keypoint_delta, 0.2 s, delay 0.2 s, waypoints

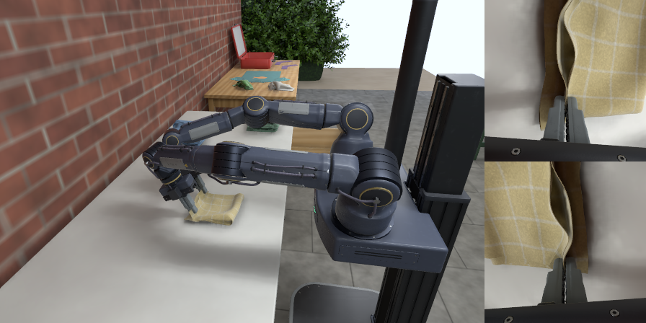R -165 631 998, 41 91 -9, -89 42 15, 2. L -185 627 872, 42 91 -5, 89 -42 -15, 2. Base. Camera 1457, -1 46 89, 100 3 0

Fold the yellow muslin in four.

R502499499513494499481508504 L502499500513495497480509503 B500500500
